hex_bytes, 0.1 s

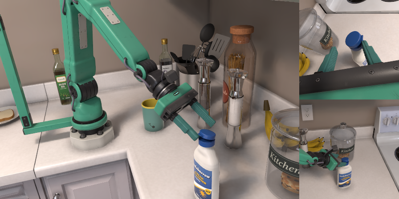R 104 360 590, 62 56 -55, -72 13 -68, 57. Camera 578, -3 42 91, 100 8 0

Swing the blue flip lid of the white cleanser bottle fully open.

83D7C17F082A8057E77A7
